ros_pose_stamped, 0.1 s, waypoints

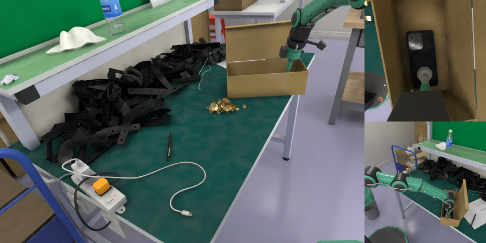R 474 -478 14, 17 -3 -98, 40 -91 10, 0. Camera 254 502 544, 51 -64 -57, -83 -55 -13
pose: {position: {x: 0.4743, y: -0.4779, z: 0.0142}, orientation: {x: 0.974, y: 0.209, z: 0.082, w: 0.032}}
gripper: {position: 0.0000}

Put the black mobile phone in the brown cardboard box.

pose: {position: {x: 0.4749, y: -0.4788, z: 0.0120}, orientation: {x: 0.974, y: 0.209, z: 0.087, w: 0.033}}
